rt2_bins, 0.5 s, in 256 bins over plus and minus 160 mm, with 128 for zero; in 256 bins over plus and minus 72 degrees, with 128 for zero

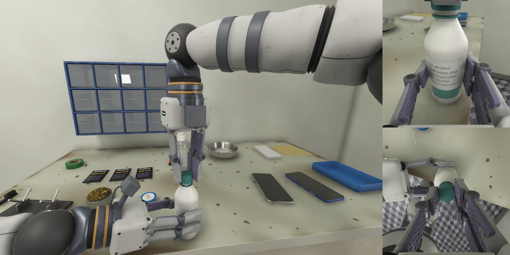R 433 -36 149, 0 0 -100, 35 -94 0, 25. L 433 -36 51, 33 -92 -22, -94 -34 0, 48. Camera 148 -11 307, 97 -12 -23, -12 -99 0

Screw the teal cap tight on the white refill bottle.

0 128 128 128 128 128 24 229 128 128 128 128 128 128 174
